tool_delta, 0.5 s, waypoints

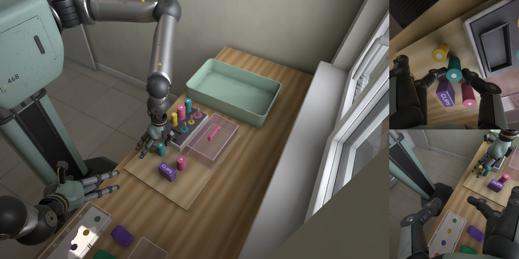R -303 670 358, -2 63 78, 100 -1 3, 52, tips 0 -35 145, 23 103 129, 0 34 146, -23 101 131. L -107 844 615, -3 100 -1, 89 3 45, 26, tips 0 23 144, 23 -90 139, 0 -21 146, -23 -89 139. Base. Camera 923, 3 77 64, 100 -4 0

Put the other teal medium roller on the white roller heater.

R500500500500500500501t500499500i500500500m500500500r500502499 L520551422500500500485t500490497i500508505m500515495r500509505 B500500500
